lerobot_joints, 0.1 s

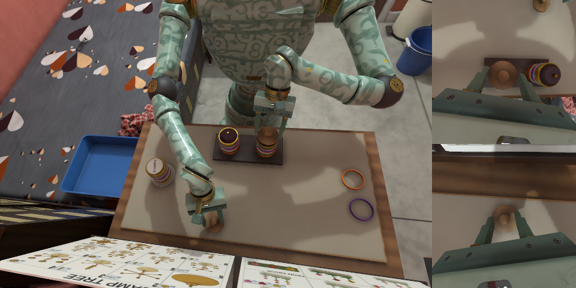R joints 80 10 -68 50 76 -78 -137, 719 -95 46, 40 12 -91, 29 -96 0, 44. L joints 77 26 -71 129 100 -134 -53, 448 61 148, 42 -8 -90, -19 -98 0, 63. Torso joints 244. Base. Camera 829 23 785, -45 -17 -88, -13 98 -12
{"right_j1.pos": 79.8, "right_j2.pos": 9.9, "right_j3.pos": -67.8, "right_j4.pos": 49.6, "right_j5.pos": 75.6, "right_j6.pos": -77.6, "right_j7.pos": -137.3, "right_grip.pos": 40, "left_j1.pos": 76.5, "left_j2.pos": 25.8, "left_j3.pos": -70.6, "left_j4.pos": 128.6, "left_j5.pos": 99.7, "left_j6.pos": -134.1, "left_j7.pos": -53.1, "left_grip.pos": 58, "t1.pos": 244.5, "forward.pos": 0.0, "left.pos": 0.0, "turn_left.pos": 0.0}

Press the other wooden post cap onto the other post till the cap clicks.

{"right_j1.pos": 79.1, "right_j2.pos": 9.3, "right_j3.pos": -68.0, "right_j4.pos": 48.3, "right_j5.pos": 74.7, "right_j6.pos": -75.9, "right_j7.pos": -138.3, "right_grip.pos": 40, "left_j1.pos": 76.5, "left_j2.pos": 25.8, "left_j3.pos": -70.6, "left_j4.pos": 128.7, "left_j5.pos": 99.7, "left_j6.pos": -134.1, "left_j7.pos": -53.0, "left_grip.pos": 69, "t1.pos": 244.4, "forward.pos": 0.1, "left.pos": 0.2, "turn_left.pos": 0.0}
